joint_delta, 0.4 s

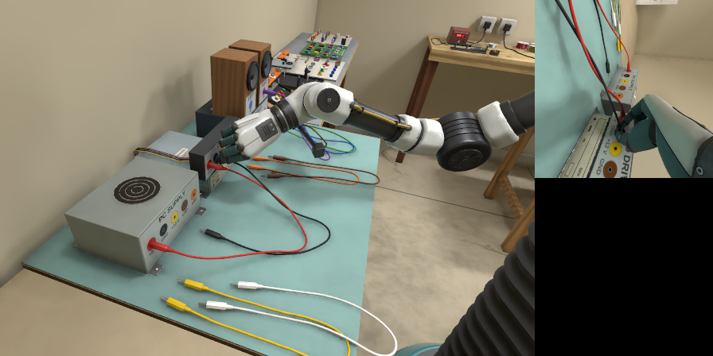R joints 32 22 79 45 -48 -90, 683 -367 84, 74 -35 -58, 47 88 7, 0, tips 14 37 124, 16 56 126, 6 45 63, -11 43 56, -22 42 51. Torso joints 338. Base. Camera 677 229 464, -13 -80 -59, -99 11 6

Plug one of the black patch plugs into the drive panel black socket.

R495501507496502503500t500498500i499503500m500500500r500500500l500500500 B500500500
